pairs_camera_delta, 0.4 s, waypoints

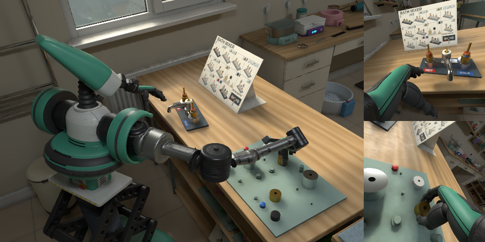R 415 157 1259, 8 81 58, 14 -58 80, 35, tips 15 22 124, 24 72 125, 6 72 125, -10 40 65, -21 39 59. L -134 -87 1614, 44 86 26, -69 51 -51, 96, tips 15 12 123, 21 -106 124, 4 -106 125, -13 -107 122, -28 -104 102. Base. Camera 927, -10 -81 -58

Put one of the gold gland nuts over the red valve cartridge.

R: position x=-1 y=-4 z=-2 grip=-16 thumb thumb_x=+2 thumb_y=+17 thumb_z=-5 index index_x=-1 index_y=-10 index_z=-2 middle middle_x=+0 middle_y=-9 middle_z=-2 ring ring_x=+0 ring_y=+0 ring_z=-4 little little_x=+1 little_y=+0 little_z=-4 | L: position x=+0 y=+0 z=+0
